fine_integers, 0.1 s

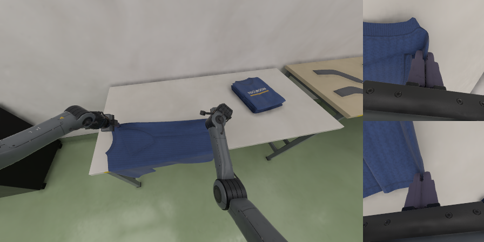R 715 -199 874, 47 4 -88, 88 7 47, 4. L 663 416 876, 47 4 -88, 88 8 47, 6. Base. Head 0 54. Camera 233 0 1519, 58 0 -81, 0 -100 0
71494,-19862,87354,18775,20325,5072,421,66309,41642,87557,18649,20373,5129,609,0,0,0,6,9491

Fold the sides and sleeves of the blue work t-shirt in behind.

72094,-17777,87354,18531,20596,5139,95,65110,43527,87558,18405,20642,5197,732,-3,4,-272,3,9492
